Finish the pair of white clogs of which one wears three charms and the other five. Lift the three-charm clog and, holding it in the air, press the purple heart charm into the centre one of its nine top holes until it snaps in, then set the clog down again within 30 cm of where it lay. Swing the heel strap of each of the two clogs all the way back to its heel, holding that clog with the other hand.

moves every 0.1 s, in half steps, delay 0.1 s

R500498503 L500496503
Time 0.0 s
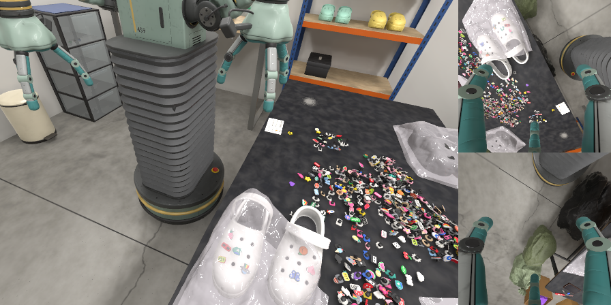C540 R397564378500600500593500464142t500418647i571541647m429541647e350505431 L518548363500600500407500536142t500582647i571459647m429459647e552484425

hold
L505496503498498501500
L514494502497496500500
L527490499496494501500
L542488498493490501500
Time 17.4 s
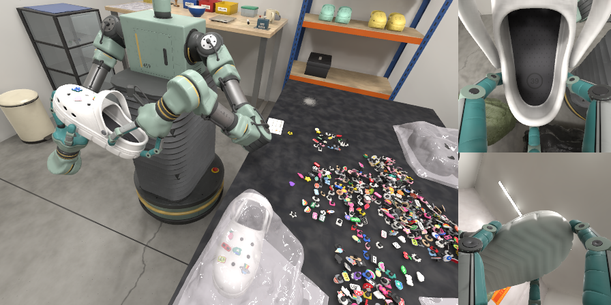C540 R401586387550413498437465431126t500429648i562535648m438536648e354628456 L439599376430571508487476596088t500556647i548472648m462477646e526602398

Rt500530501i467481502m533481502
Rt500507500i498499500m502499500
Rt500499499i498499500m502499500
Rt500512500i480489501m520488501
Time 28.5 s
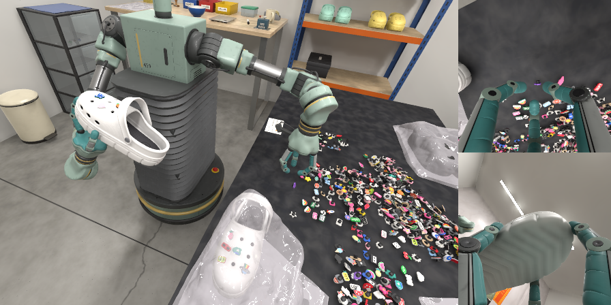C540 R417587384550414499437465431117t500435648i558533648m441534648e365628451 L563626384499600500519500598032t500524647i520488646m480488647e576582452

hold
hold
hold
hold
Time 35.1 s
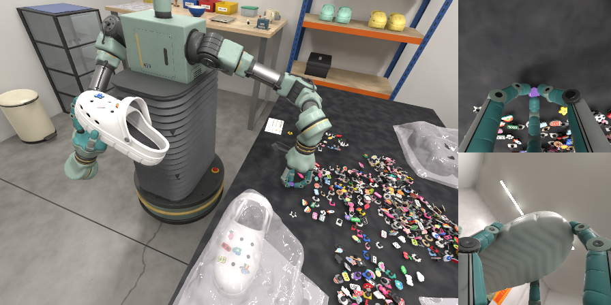C540 R417587384550413499437465431117t500436648i558533648m441534648e365628451 L564641384500600500502500600014t500514647i513492647m487492647e574588454

Rt498535497 Lt500496497i494504496m505503496
Rt498535497 Lt500493495i490506493m510505494
Rt498535497 Li490506494
Rt498535497i467482498 Lt500495498i493504497m506503497
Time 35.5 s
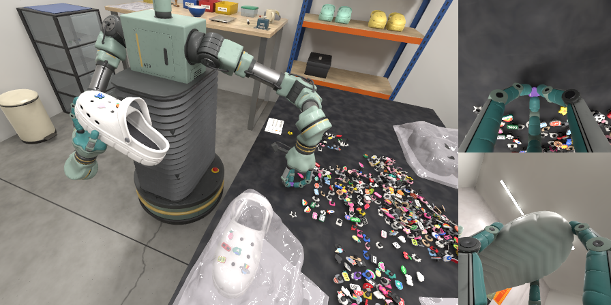C540 R417587384550414498437465431117t500436648i558533648m441534648e364628451 L564641384500600500502500600011t500513646i512493646m488493646e574588454

Rt498535497 Lt500499500i498501500m502501500
Rt498535497 Lt500502501i501499501m499499501
Rt498535497 Lt500503500i502499500m497499500
Rt498535497 Lt500504500i503498500m497498500
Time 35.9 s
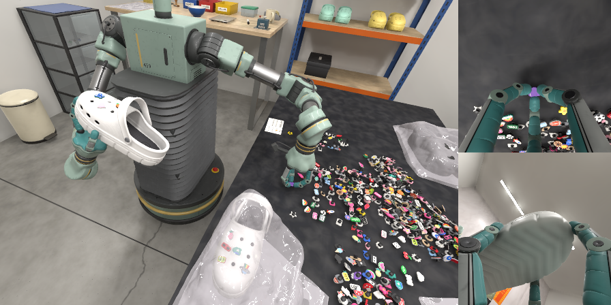C540 R417587384550414498437465431117t500436648i558534648m441534648e364628451 L564641384500600500502500600013t500513646i513492647m487493646e574588454

Rt498535497 Lt500504500i504498500m496498500
Rt498535497 Lt500504500m497498500
Rt498535498 Li502499500m499499500
Rt498535498 Lt500502500
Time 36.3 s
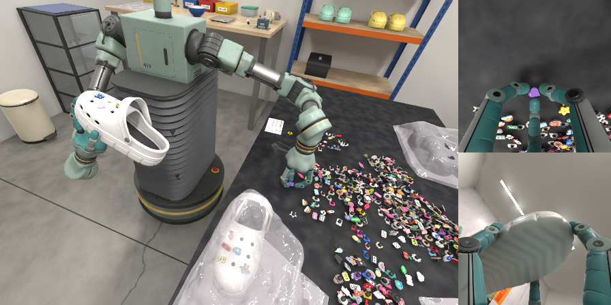C540 R417587384550414498437465431117t500436648i558534648m441534648e364628451 L565641384500600500502500600021t500518646i516491647m483491646e574589454

Rt498535498 L500498503
Rt498535497
Rt498535497 L500500503m499500500
Rt498535498
Rt498535498m546469493
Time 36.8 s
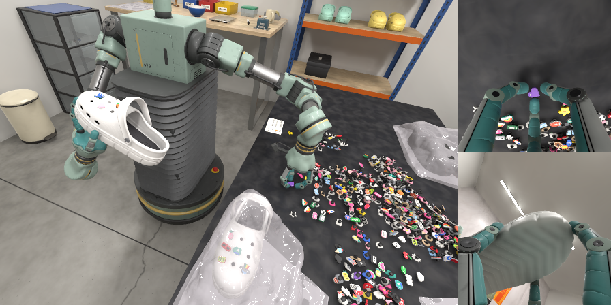C540 R417587384550414498437465431117t500436648i558534648m441534648e364628451 L565642384500600500502500600023t500520646i517490647m483490646e574589454

Rt498535498
Rt498535498
Rt498535498
Rt498535498
Rt498535497
Rt498535497 Lt500495500i496502500m504502500
Rt498535498
Rt498535498 Lt500495500i495503500
Rt498535498 Lt500495500i495503500m504502500
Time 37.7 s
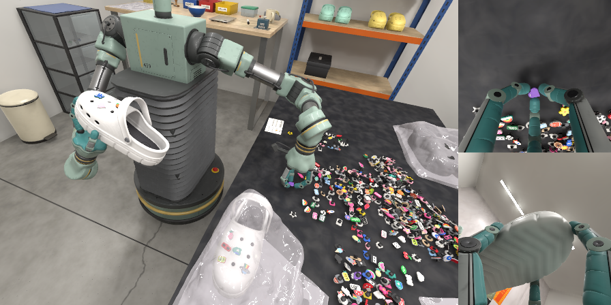C540 R417587384550414498437465431117t500436648i558534648m441534648e364628451 L565642384500600500502500600017t500516647i514492647m485492646e574589454

Rt498535498 Lt500495500i495503500m504502500
Rt498535498 Lt500499500i499501499m500499500
Rt498535497 Lt500497498i495503497m504502498
Rt498535497i468483498 L500498503t500494496i490506494m508505495
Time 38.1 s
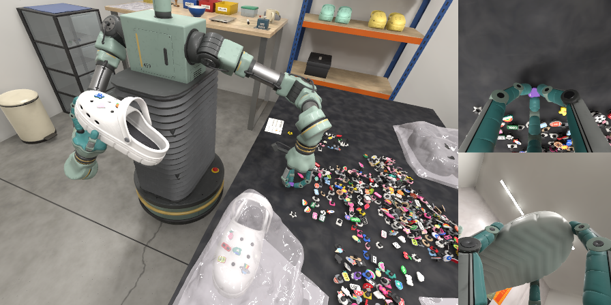C540 R417587384550414498437465431117t500436648i558534648m441534648e364628451 L564642384500600500502500600014t500514647i513493647m486492647e574589454

Rt498535497 Lt500493496i489506494m510506495
Rt498535498
Rt498535497 Lm509504496
Rt498535497
Rt498535497
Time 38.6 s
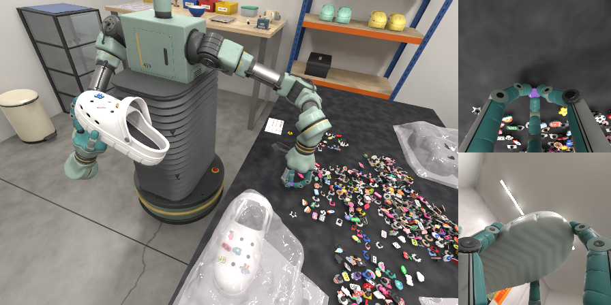C540 R417587384550414498437465431117t500436648i558534648m441534648e364628451 L565642384500600500502500600011t500513646i512493647m487493646e574589454

Rt499535497
Rt499535497
Rt499535497
Rt499535497m545468493
Rt499535497
Rt499535497
R506496501t498535497 L500486503
R514496499t498535497 L500474503
R522496498t498535497 L498456501
R526496497t498535497 L497438502
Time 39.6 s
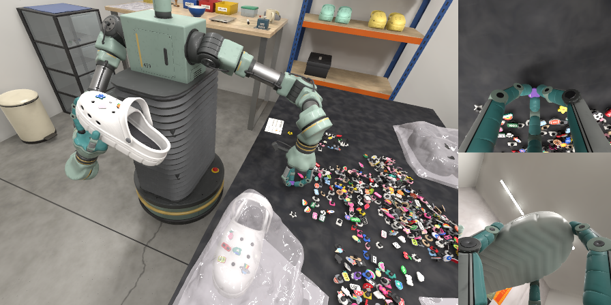C540 R418587383550414498437465431117t500436648i558534648m441534648e365628451 L565640384500600500502500600011t500513646i512493647m487493646e575588454

R525498496t498535497 L497416502
R525498496t498535497 L491400502
R523498497t498535497 L477390500500502500500
R523496497t498535497 L457388501500506503500m509503495
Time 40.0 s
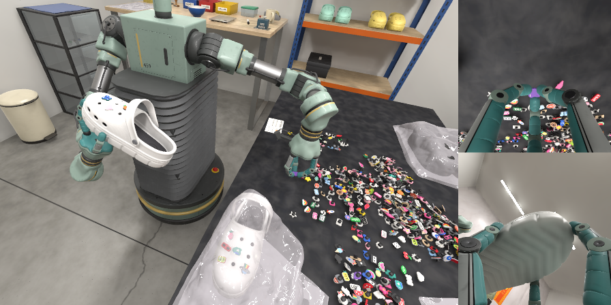C540 R422587382550414498437465431117t500436648i558534648m441534648e368627449 L564627384500600499502501600011t500513646i512493647m487493646e576582453

R523496497t498535497 L433390499498508504500
R525496496t498535497m545469493 L415394499498510507500
R525498496t498535497 L404398497498512507500
R523498497t498535497 L396400498499512508500
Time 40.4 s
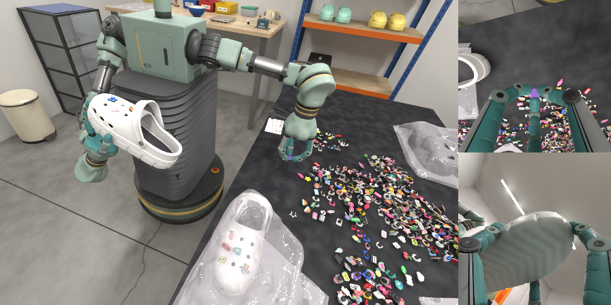C540 R426587381550414498437465431117t500436648i558534648m441534648e371627448 L553609383497600498506502600011t500513646i512493647m488493645e576574449

Rt498535497 L394400497498512507500
Rt498535497 L394400497498512507500
Rt498535497 L394402497496512508500
R500496503t498535497 L392404499497512510500
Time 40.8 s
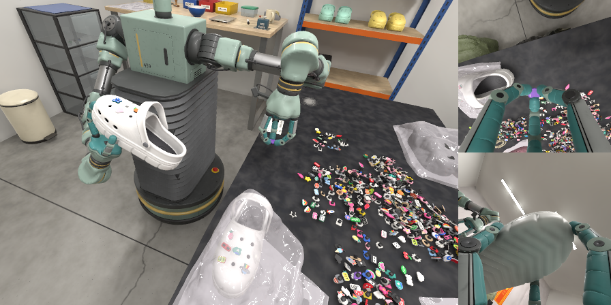C540 R429587381550414498437465431117t500436648i558534648m441534648e374626447 L536593382494600497513504599011t500513646i512493647m488493645e574565439

Rt498535497 L389408498497514510500
Rt498535497 L386412498497514510500e460422440
Rt498535497 L381420497496514508500
Rt498535497 L376424498496514508500
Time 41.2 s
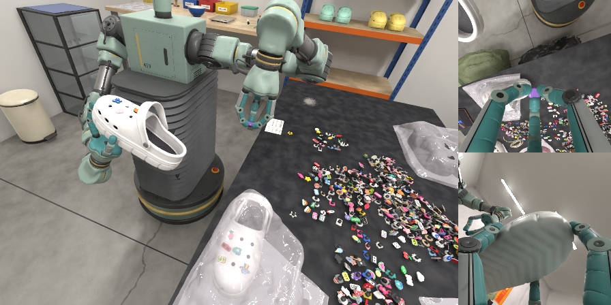C540 R429587380550414498437465431117t500436648i558534648m441534648e374626447 L518579381488599496521506598011t500513646i512493647m488493645e569555428

Rt498535497 L371430498495514509500
Rt498535497 L369440496496514511500
Rt498535497 L367450496496516511500e434434442
Rt498535497 L364458495496516511500e429444439
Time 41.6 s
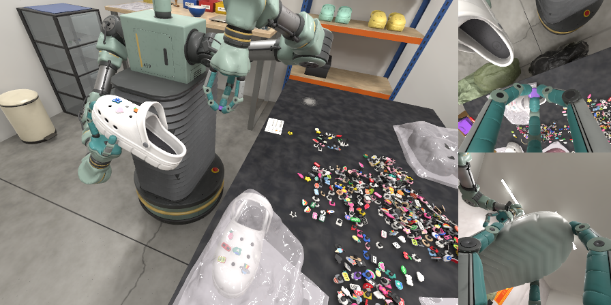C540 R429587381550414498437465431117t500436648i558534648m441534648e374626447 L497568380483598495528510596011t500513646i512493647m488493645e561540420

Rt498535497 L361464495496516511500e425442444
Rt498535497 L361468495496516511500e421444448
Rt498535497 L359470496494516512500e418450450
Rt498535497 L364476498496516511500e413462449
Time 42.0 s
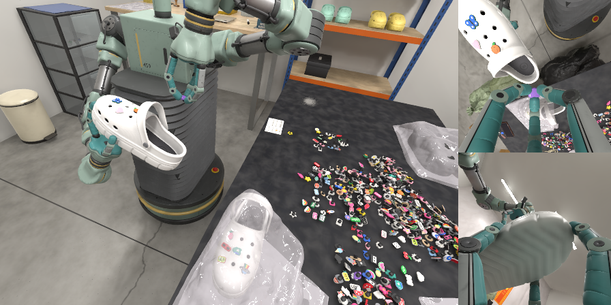C540 R429587380550414498437465431117t500436648i558534648m441534648e374626447 L474563378478597495536513592011t500513646i512493647m488493645e549530410

Rt498535497 L372484502496512511500e417470453
Rt498535497 L384494508498510507500e421476458
Rt498535497 L397502515e427484463
Rt498535497 L411508519
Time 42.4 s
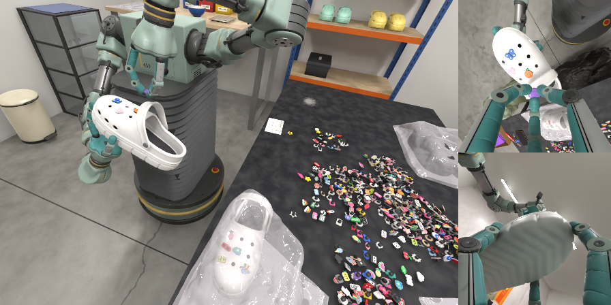C540 R429587380550414498437465431117t500436648i558534648m441534648e374626447 L451561378473596495542517589011t500513646i512493647m488493645e532522401

Rt498535497 L438508516
Rt498535497 L467504510
Rt498535497
Rt498535497 L498498504
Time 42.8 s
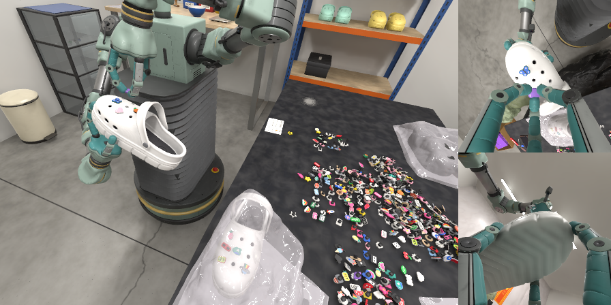C540 R429587380550414498437465431117t500436648i558534648m441534648e374626447 L443562380473596495542517589011t500513646i512493647m488493645e526521399

Rt498535497 L500498503498500501500
Rt498535497
Rt498535497
Rt498535497
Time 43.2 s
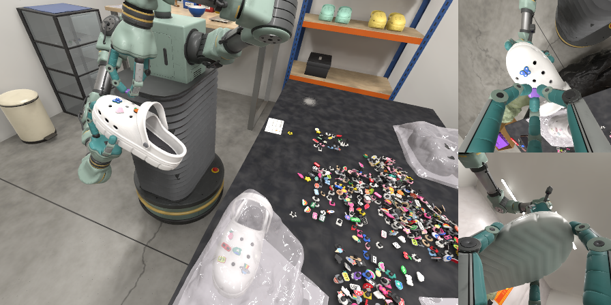C540 R429587381550414498437465431117t500436648i558534648m441534648e374626447 L443562380472596494542518589011t500513646i512493647m488493645e526521399

Rt498535497 L497504502
Rt498535497 L491516502501500502500e499502498
Rt498535497 L488528501502498503500e498504497
Rt498535497 L486534501
Rt498535497 L488528501501498504500
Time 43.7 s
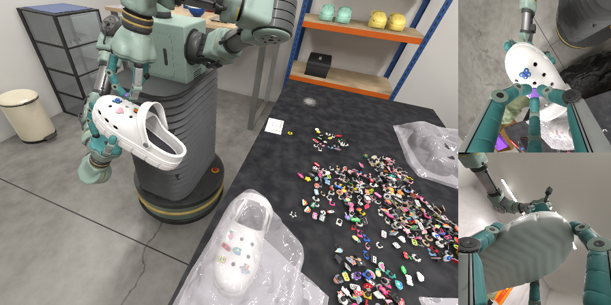C540 R429587380550414498437465431117t500436648i558534648m441534648e374626447 L442566380471596495541517589011t500513646i512493647m488493645e526521399

Rt498535497i468482499 L494518502
Rt498535497 Li490506494m508503497
Rt498535497
Rt498536497
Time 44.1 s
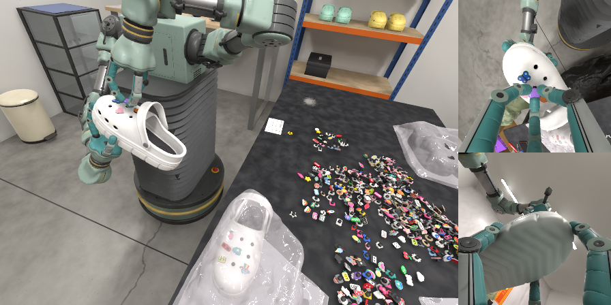C540 R429587380550414498437465431117t500436648i558534648m441534648e374626447 L441569379469595495541518590011t500513646i512493646m487493646e527523398

Rt498536497
Rt498535497
Rt498535497
Rt498535497
Rt498536497 L497500502
Rt498536497 L494504502e496498498
Rt498535497m545468493 L494508502498502501500e496494501
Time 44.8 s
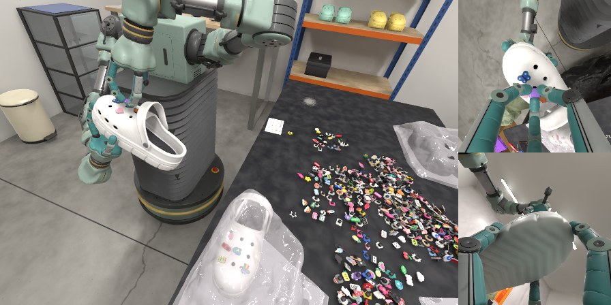C540 R429587380550414498437465431117t500436648i558534648m441534648e374626447 L441569379469595495541518590012t500513646i512493646m487493646e527523398

Rt498535497 L494508502e497492502
Rt498536497 L495508504e497498500
Rt498536497 L495508504
Rt498536497m545469493 Lm509503495
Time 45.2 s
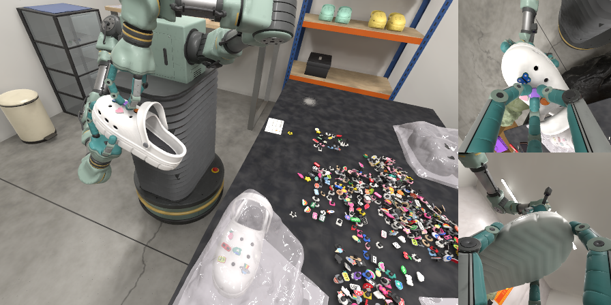C540 R429587381550414498437465431117t500436648i558534648m441534648e374626447 L440571379469595495541518589011t500513646i512493646m487493646e527522399

Rt498536497 L497504502
Rt498536497
Rt498535497
Rt498535497
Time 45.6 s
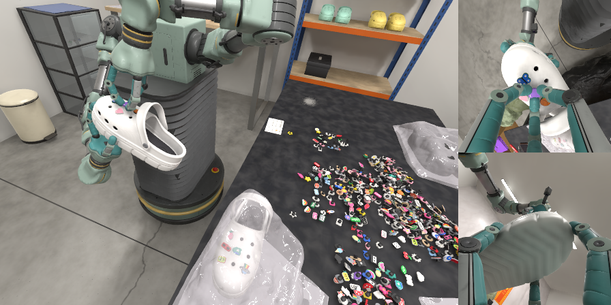C540 R429588381551414498437465431117t500436648i558534648m441534648e374626447 L440571379469595495541519589011t500513646i511493646m487493646e527522399

Rt498536497
Rt498536497 Lt500497499i495503498m505502498
Rt498536497 Lt500500501i499500500m501500500
Rt498535497 Lt500502500i501499500m499499500
Rt498536497 Lt500503500i503498500m498499500
Rt498536497
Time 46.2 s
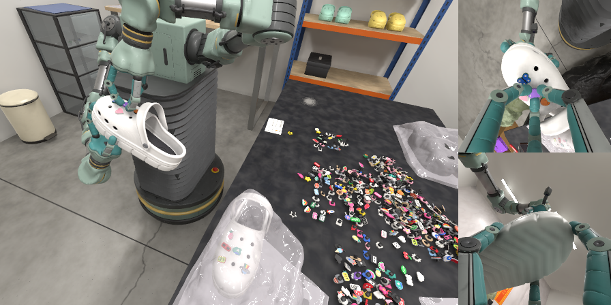C540 R429588381551414498437465431117t500436648i558534648m441534648e374626447 L440571379469595495541519589013t500513646i512493646m486492646e527522399

Rt498536497 Lm499499500
Rt498536497 Lt500502500m499499500
Rt498536497 Li503499501
Rt498536497 Lt500503500m498499500
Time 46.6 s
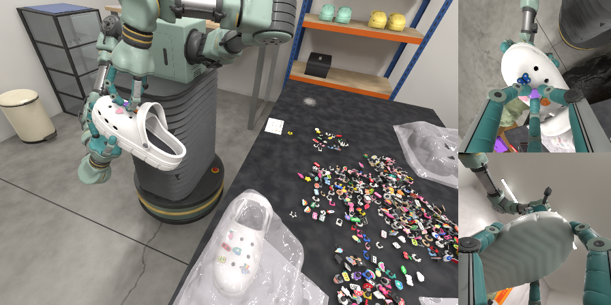C540 R429588381551414498437465431117t500436648i558534648m441534648e374626447 L440571379469595495541519589015t500514645i512492645m485492645e527522399

Rt498536497 Lt500502501i504498502m498498500
Rt498536497i469483499 L500496503t500502501
Rt498536497 L501490504i505498502
Rt498535497 L504484505i505498502m500500501
